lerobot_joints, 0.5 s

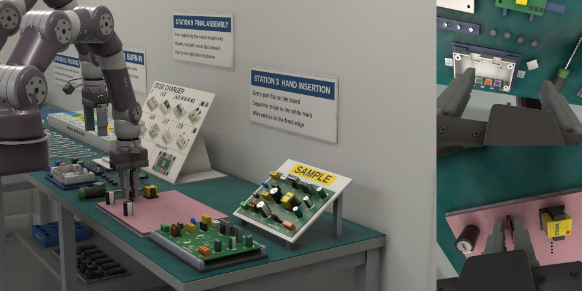R joints -31 41 33 84 0 22 -59, 405 18 22, 0 0 -100, 100 -1 0, 16. L joints 16 28 13 109 0 31 -16, 418 291 154, 0 0 -100, 0 -100 0, 94. Torso joints 765. Base. Camera -356 -1762 555, 49 84 -21, 86 -51 -1
{"right_j1.pos": -31.0, "right_j2.pos": 41.2, "right_j3.pos": 33.3, "right_j4.pos": 83.8, "right_j5.pos": -0.1, "right_j6.pos": 21.5, "right_j7.pos": -58.7, "right_grip.pos": 17, "left_j1.pos": 15.9, "left_j2.pos": 27.6, "left_j3.pos": 13.1, "left_j4.pos": 108.8, "left_j5.pos": 0.0, "left_j6.pos": 30.5, "left_j7.pos": -15.9, "left_grip.pos": 100, "t1.pos": 764.6, "forward.pos": 0.0, "left.pos": 0.0, "turn_left.pos": 0.0}

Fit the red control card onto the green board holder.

{"right_j1.pos": -30.9, "right_j2.pos": 39.5, "right_j3.pos": 32.9, "right_j4.pos": 84.8, "right_j5.pos": -0.1, "right_j6.pos": 22.6, "right_j7.pos": -58.7, "right_grip.pos": 0, "left_j1.pos": 15.9, "left_j2.pos": 27.5, "left_j3.pos": 13.2, "left_j4.pos": 108.8, "left_j5.pos": 0.0, "left_j6.pos": 30.5, "left_j7.pos": -15.9, "left_grip.pos": 100, "t1.pos": 764.6, "forward.pos": -0.1, "left.pos": 0.0, "turn_left.pos": 0.0}
